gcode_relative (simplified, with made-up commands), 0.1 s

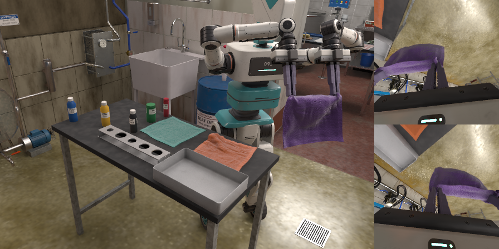R 538 -120 387, 49 -6 -87, 12 99 0, 6. L 561 65 387, 50 -6 -87, 12 99 0, 5. Base. Camera 1480 -816 791, -86 26 -45, 27 96 3

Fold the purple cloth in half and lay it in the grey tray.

T1 G91 G1 X0.0 Y0.0 Z0.0 A0.0 B0.0 C0.0 S6.9
T2 G91 G1 X0.0 Y0.0 Z0.0 A0.0 B0.0 C0.0 S4.5
M100 (base) -0.6 0.1 -1.2
